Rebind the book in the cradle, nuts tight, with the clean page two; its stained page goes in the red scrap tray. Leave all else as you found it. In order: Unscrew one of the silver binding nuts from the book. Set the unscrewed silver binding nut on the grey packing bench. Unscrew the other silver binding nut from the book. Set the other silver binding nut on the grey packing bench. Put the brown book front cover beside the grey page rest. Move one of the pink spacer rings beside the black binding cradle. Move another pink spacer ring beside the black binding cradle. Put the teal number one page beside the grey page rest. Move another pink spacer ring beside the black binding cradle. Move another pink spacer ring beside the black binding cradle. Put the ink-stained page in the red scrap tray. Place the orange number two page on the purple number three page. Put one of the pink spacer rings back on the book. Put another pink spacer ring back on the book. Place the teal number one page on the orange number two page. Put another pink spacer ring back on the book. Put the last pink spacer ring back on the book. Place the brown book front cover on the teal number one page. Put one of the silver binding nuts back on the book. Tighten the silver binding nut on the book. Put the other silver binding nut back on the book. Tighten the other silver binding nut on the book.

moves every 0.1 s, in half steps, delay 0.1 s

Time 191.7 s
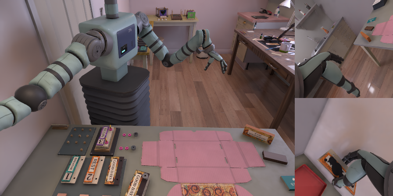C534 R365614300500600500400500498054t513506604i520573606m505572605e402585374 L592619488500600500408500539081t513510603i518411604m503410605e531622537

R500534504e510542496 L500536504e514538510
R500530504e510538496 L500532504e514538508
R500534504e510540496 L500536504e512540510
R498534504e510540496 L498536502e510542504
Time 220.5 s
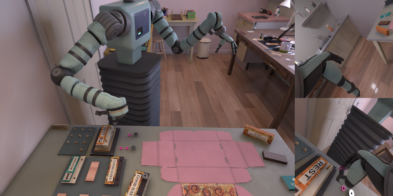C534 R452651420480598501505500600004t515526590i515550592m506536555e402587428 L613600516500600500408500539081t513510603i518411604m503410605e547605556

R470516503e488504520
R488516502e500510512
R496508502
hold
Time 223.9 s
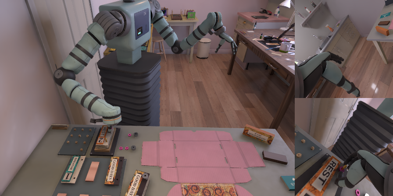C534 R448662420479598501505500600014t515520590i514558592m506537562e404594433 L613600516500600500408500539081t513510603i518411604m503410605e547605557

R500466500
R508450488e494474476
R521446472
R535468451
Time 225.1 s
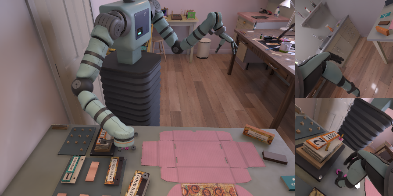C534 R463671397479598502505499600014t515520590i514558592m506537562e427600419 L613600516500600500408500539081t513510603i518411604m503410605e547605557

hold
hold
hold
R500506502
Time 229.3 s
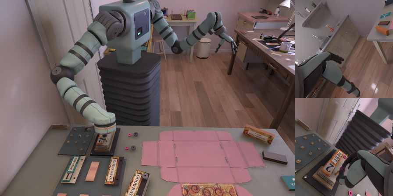C534 R447654398479598501505500600005t515526591i516549592m506537556e409586420 L613600516500600500408500539081t513510603i518411604m503410605e547605557

R500502502m500500501
hold
hold
R498500502
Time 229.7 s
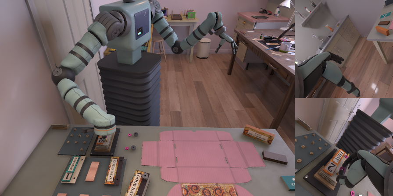C534 R447655398479598501505500600005t515526591i515549592m506537556e409587420 L613600516500600500408500539081t513510603i518411604m503410605e547605557

R500504502
R500504502e504514508
R500504502e502512510
R500504504
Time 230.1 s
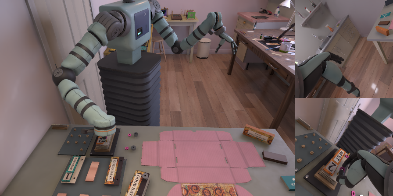C534 R447656398479598501505500600005t515526591i515549592m506537556e410589421 L613600516500600500408500539081t513510603i518411604m503410605e547605557

R500506504
R500508502
R498510502
R498510502
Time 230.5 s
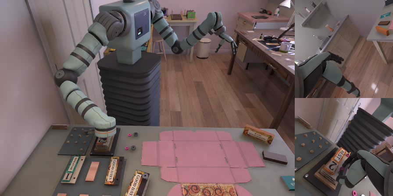C534 R447658398479598501505500600005t515526591i515549592m506537556e411591422 L613600516500600500408500539081t513510603i518411604m503410605e547605557

R500510502
R500510502
R500510502
R500506502
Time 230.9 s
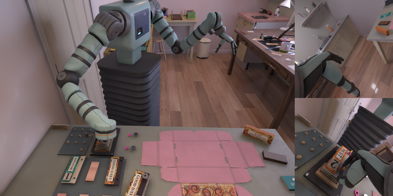C534 R447661398479598501505500600005t515526591i515549592m506537556e412593422 L613600516500600500408500539081t513510603i518411604m503410605e547605557

Ri500498499m500500501
R498498502t500501500i500499500m500500501
Rt500499500i500501500m500500499
Rt500498500m500500499
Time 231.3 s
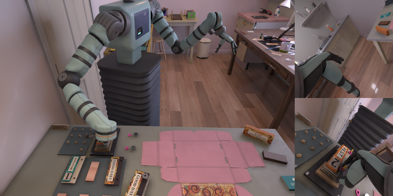C534 R447662398479598501505500600005t515526591i515549592m506537557e412593422 L613600516500600500408500539081t513510603i518411604m503410605e547605557

Rt500497500i500502500
Rt500497500i500503500
Rt499494500i499508500m500500502
Rt499496500m500500504
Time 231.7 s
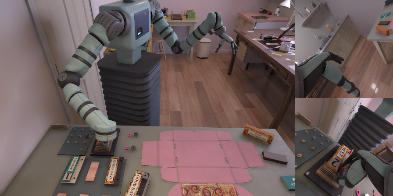C534 R447662398479598501505500600009t515523591i515552592m506537556e412593422 L613600516500600500408500539081t513510603i518411604m503410605e547605557

Rt499498500m500500505
hold
Rt500501500m500500503
hold
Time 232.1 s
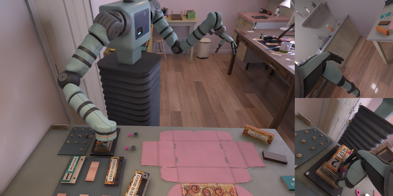C534 R447662398479598501505500600015t514520591i514558592m506537562e412593422 L613600516500600500408500539081t513510603i518411604m503410605e547605557

hold
hold
R500482504
R498462502498502498500
R488442490498516496500
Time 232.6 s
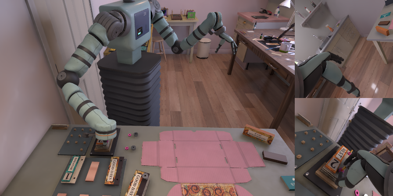C534 R447659398479598501506501600014t514520591i514558592m506537562e410590422 L613600516500600500408500539081t513510603i518411604m503410605e547605557

R472434475500536494500
R453454453498564492500e466472511
R437480437496586490500e472496525
R433494435494594488500e475508532
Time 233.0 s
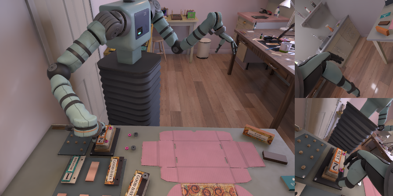C534 R438649389487599507548500588014t514520591i514558592m506537562e403584424 L613600516500600500408500539081t513510603i518411604m503410605e547605557

R435498437492598490500
R435500437490598492500
R437506439488596494500
R443526445488586498500
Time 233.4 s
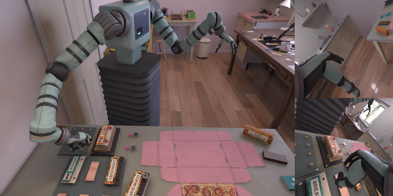C534 R424650374499600506594499533014t514520591i514558592m506537562e399586430 L613600516500600500408500539081t513510603i518411604m503410605e547605557

R453546455488570500500
R470550473492546500500
R488540490496526500500
R498522498
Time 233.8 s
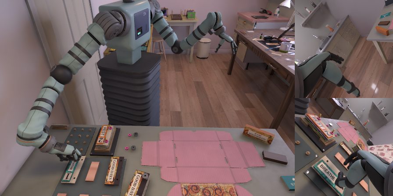C534 R417660367501600501600499496014t514520591i514558592m506537562e402592432 L613600516500600500408500539081t513510603i518411604m503410605e547605557

R500504502498502502500
R500498504
hold
hold
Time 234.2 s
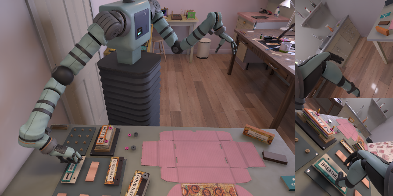C534 R417661367500600500600500495014t514520591i514558592m506537562e402592433 L613600516500600500408500539081t513510603i518411604m503410605e547605557

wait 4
Rt500500501i500501501
Rt501495507i500508508m499500510
Rt500484513i501519513m498509528
Rt501474512i503526510m499533540
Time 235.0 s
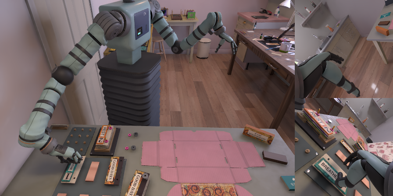C534 R417661367500600500600500495024t514515598i514567601m505537573e402592433 L613600516500600500408500539081t513510603i518411604m503410605e547605557

Rt499475506i505522504m500551532
Rt498483500i505512500m501541516
Ri504505499m502526502
Rm501510500
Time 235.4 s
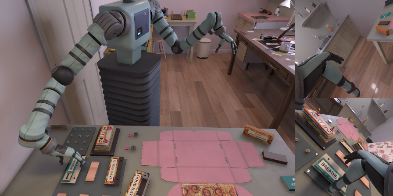C534 R417661367500600500600500495081t513491604i519589604m505584605e402592433 L613600516500600500408500539081t513510603i518411604m503410605e547605557

hold
Rm500502500
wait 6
R502502502t500507501i500498500m500498500
R502506502500502500500t500509501i500496500m500492500
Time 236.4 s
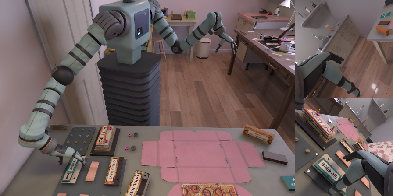C534 R417661367500600500600500495081t512490603i520587605m505589605e402592433 L613600516500600500408500539081t513510603i518411604m503410605e547605557

R500508502t500508501i500496500m500490500
R500510502t500505500i500500499m500495500
R500508502m500496500
R500508502t500501500i500503498
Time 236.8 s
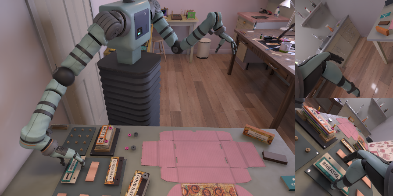C534 R418664367500600500600500494068t513499604i520579607m505581605e404593432 L613600516500600500408500539081t513510603i518411604m503410605e547605557

R500508502t500502500i500507498m500499500
R500508502t500505501i500505499m500498500
R500512502t500499500i501503498m500499500
R500514502t500499500
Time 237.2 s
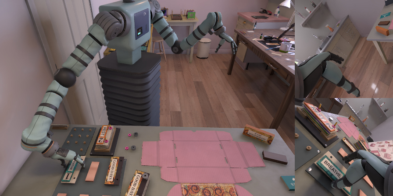C534 R417666367500600500600500494066t513502605i520583606m505579605e406594431 L613600516500600500408500539081t513510603i518411604m503410605e547605557

R500510502i500499499
R500504500t500499500i500497500
hold
Ri500497500
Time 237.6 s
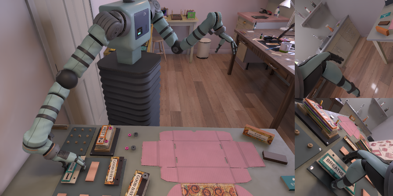C534 R418669367500600500600500494067t512500605i520581605m505579605e407595430 L613600516500600500408500539081t513510603i518411604m503410605e547605557

Rt500503500m500497500
Rt500505500i500496500m500495500
Ri500496500m500495500
Rt500504500i500495500m500495500
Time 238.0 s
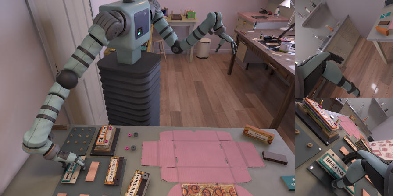C534 R417669367500600500600500494059t512504605i520576605m505575605e407595430 L613600516500600500408500539081t513510603i518411604m503410605e547605557

Rt500504500i500496500
Rt500501500i500501500m500499500
Rt500504500i500499500m500498500
hold
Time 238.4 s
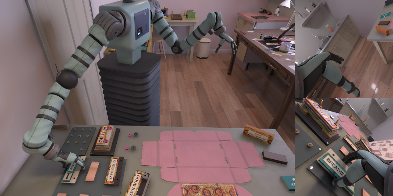C534 R417669367500600500600500494055t513505605i520574605m505573605e407595430 L613600516500600500408500539081t513510603i518411604m503410605e547605557

hold
Rt500504500i500498500m500497500
hold
R500492502m500496500
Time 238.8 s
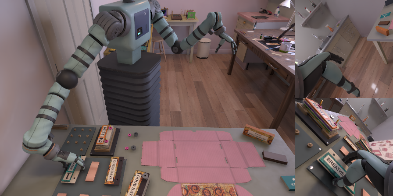C534 R417669367500600500600500494054t513506605i520573605m505572605e407595430 L613600516500600500408500539081t513510603i518411604m503410605e547605557

R500488504
R500484504
R500480502
R500478502
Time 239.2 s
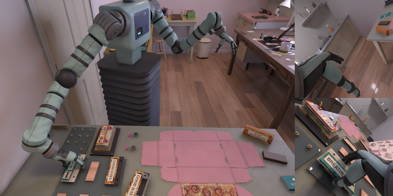C534 R417666367500600500600500494053t513506605i520573605m505572606e405594431 L613600516500600500408500539081t513510603i518411604m503410605e547605557

R502480502
R502486502
hold
hold
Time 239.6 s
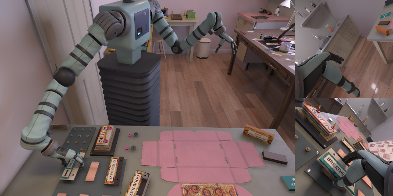C534 R418664367500600500600500494053t513506605i520573605m505572606e404593432 L613600516500600500408500539081t513510603i518411604m503410605e547605557

hold
R500482504
R502464506
R510446518
R517434534500498500500
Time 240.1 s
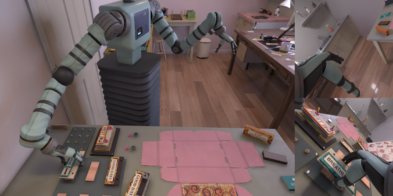C534 R418659368500600500600500494053t513506605i520573605m505572606e399591436 L613600516500600500408500539081t513510603i518411604m503410605e547605557

R531442557
R543460575498498498500
R550478585
R552492589
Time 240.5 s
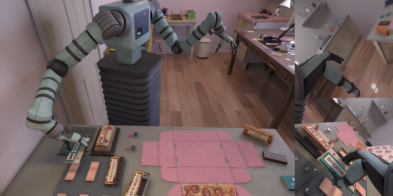C534 R426649381499600498600501496053t513506605i520573605m505572606e390588451 L613600516500600500408500539081t513510603i518411604m503410605e547605557

R552498589
R550498587500498496500e497512570
R548500585e501514566
R547504579e503512558
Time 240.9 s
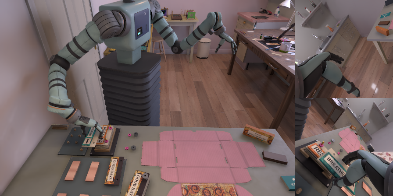C534 R437648399501600498600499496053t513506605i520573605m505572606e388590466 L613600516500600500408500539081t513510603i518411604m503410605e547605557

R531516553e509516538
R516526526
R506522510
R500512502
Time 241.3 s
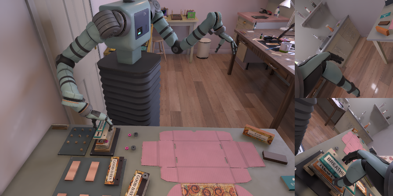C534 R443653409501600498600499496053t513506605i520573605m505572606e391593472 L613600516500600500408500539081t513510603i518411604m503410605e547605557

hold
hold
hold
R502498502
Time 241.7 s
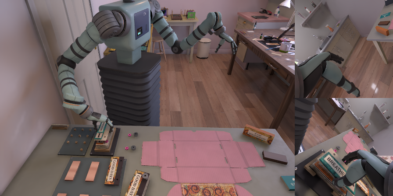C534 R443654409501600498600499496053t513506605i520573605m505572606e391594472 L613600516500600500408500539081t513510603i518411604m503410605e547605557

R504500502
R502502500
R500502500
R500502502
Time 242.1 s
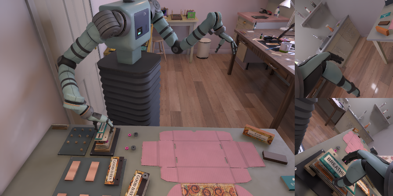C534 R443655409501600498600499496053t513506605i520573605m505572606e391594472 L613600516500600500408500539081t513510603i518411604m503410605e547605557

R500502502
hold
hold
R502498502
hold
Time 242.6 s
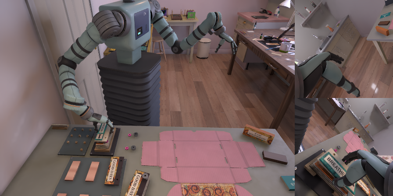C534 R443656409501600498600499496053t513506605i520573605m505572606e392595472 L613600516500600500408500539081t513510603i518411604m503410605e547605557

R500498502
R500502502
R500506502
R500508502
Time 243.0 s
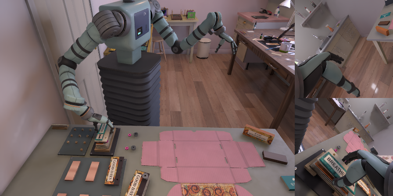C534 R443656409501600498600499496053t513506605i520572605m505572606e392595472 L613600516500600500408500539081t513510603i518411604m503410605e547605557

R500508502
R500510502
R500508500
R500504500
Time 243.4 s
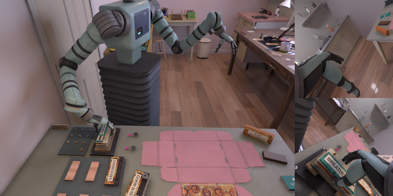C534 R443659409501600499600499496053t513506605i520572605m505572606e393596472 L613600516500600500408500539081t513510603i518411604m503410605e547605557

R500502502t499503500m500498499
Rt500501500m500499500
Rt500499500i500501500m500501500
Rt500498500i500502500m500502500
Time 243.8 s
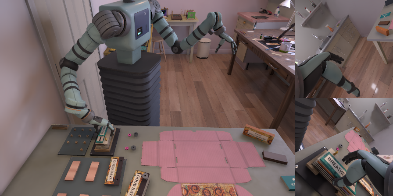C534 R443660409501600498600499496053t512506604i520572605m505572605e393597472 L613600516500600500408500539081t513510603i518411604m503410605e547605557

Rt500498500i500503500m500502500
Rt500497500i500503500m500503500
Rt500495500i500505500m500506500
Rm500505500
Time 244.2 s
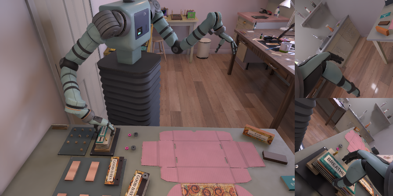C534 R443660409501600498600499496059t512504604i520576605m505575606e393597472 L613600516500600500408500539081t513510603i518411604m503410605e547605557

hold
hold
hold
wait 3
R500486500
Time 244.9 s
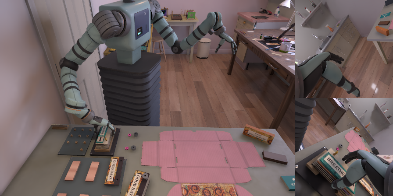C534 R443660409501600498600499496066t512500604i520579605m505579605e393597472 L613600516500600500408500539081t513510603i518411604m503410605e547605557

R500474502
R500468502
R500466502
R500476502
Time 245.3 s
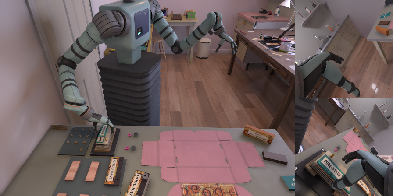C534 R443654409501600498600499496066t512500604i520579605m505579605e391593472 L613600516500600500408500539081t513510603i518411604m503410605e547605557

hold
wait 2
Rm500499500
Rt500497500i498503500m499489498
Rt501494500i496507500m499469485
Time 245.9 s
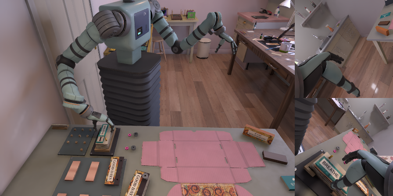C534 R443653409501600498600499496066t512500604i520579605m505578605e390593471 L613600516500600500408500539081t513510603i518411604m503410605e547605557

Rt501491499i494509499m499463469
Rt501492499i495506498m500470464
Rt500495499m501486474
Ri498502499m501496489
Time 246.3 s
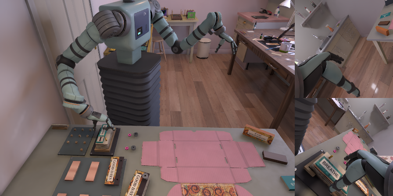C534 R443653409501600498600499496059t513491604i514587605m504539573e390593471 L613600516500600500408500539081t513510603i518411604m503410605e547605557

Rm501498494
Rm500500495
R508494504500492500500t500505501i500494499m500500496
R520488508502480500500t500509500i500488493e500498476
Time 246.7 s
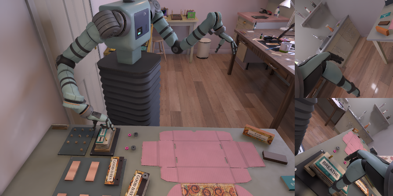C534 R443653409501600498600499497060t513489603i513587604m505536563e390593471 L613600516500600500408500539081t513510603i518411604m503410605e547605557

R536486513506460502500t500512495i500488492e501496446
R556492519510434502500t500514488i500489487e508494406
R566502523512414504500t500512487i501490491e522496378
R568506523512406508500t500511491i501490495e542498367
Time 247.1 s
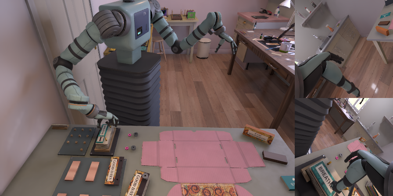C534 R453652412500600504594499535036t513505597i513570594m505537562e392592453 L612600516500600500408500539081t513510603i518411604m503410605e547605557

R566516523512402510500t501511496i501490499e564504367
R564528523510400512500t501510498i500495500e588514378
R558544521506408512500t500505499i500495500e602526404
R546562519504418512500e603538440
